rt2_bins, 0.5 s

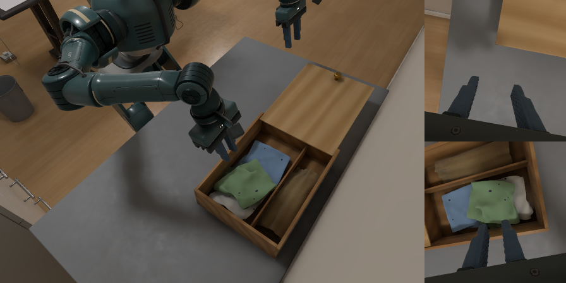R 616 -266 192, 26 12 -96, 1 -99 -12, 20. L 504 259 151, 25 -1 -97, -4 -100 0, 48. Base. Camera 841 -560 739, -40 43 -80, 79 62 -6

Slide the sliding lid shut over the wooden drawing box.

0 112 131 142 116 92 126 209 182 123 135 127 86 110 145 128 128 128
